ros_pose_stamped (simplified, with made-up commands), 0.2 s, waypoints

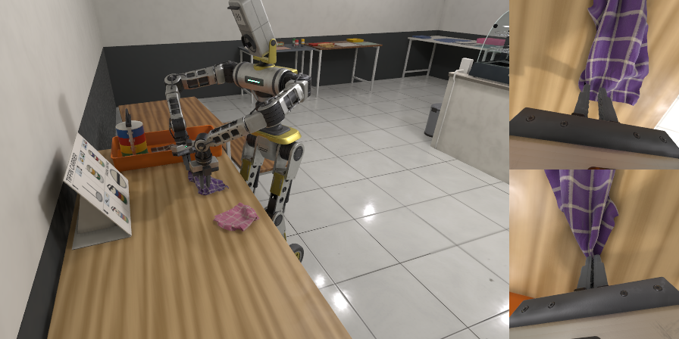R 438 -126 27, 3 25 -97, 100 0 3, 2. L 503 78 43, -4 -11 -99, -94 34 0, 16. Base. Camera 1225 1047 760, -64 -60 -48, -68 73 0
right_pose: {position: {x: 0.4378, y: -0.1265, z: 0.0274}, orientation: {x: -0.701, y: -0.702, z: -0.098, w: 0.079}}
right_gripper: {position: 0.0022}
left_pose: {position: {x: 0.5032, y: 0.0776, z: 0.0429}, orientation: {x: 0.576, y: -0.816, z: 0.033, w: 0.050}}
left_gripper: {position: 0.0161}
base: {forward: 0.0000, left: 0.0000, turn_left: 0.000}

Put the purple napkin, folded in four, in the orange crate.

right_pose: {position: {x: 0.4384, y: -0.1260, z: 0.0278}, orientation: {x: -0.699, y: -0.704, z: -0.097, w: 0.077}}
right_gripper: {position: 0.0037}
left_pose: {position: {x: 0.5012, y: 0.0721, z: 0.0279}, orientation: {x: 0.576, y: -0.815, z: 0.033, w: 0.049}}
